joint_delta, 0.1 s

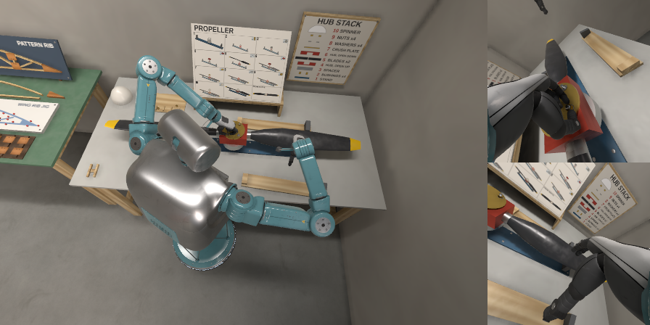R joints 77 69 -39 126 79 -89 35, 451 -289 294, 0 0 -100, 97 26 0, 96, tips 15 -22 118, 21 115 118, 4 117 120. L joints 139 28 -139 127 66 -21 58, 426 68 168, 0 1 -100, -59 81 1, 8, tips 18 -31 106, 18 -63 107, 6 -44 73. Torso joints 275. Base. Camera -155 -367 1199, 42 23 -88, 55 -83 4

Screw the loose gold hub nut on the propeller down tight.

R500500500500500500500500t500500500 L476518537516454430581499t500500500i499501501m500500500 B500500500
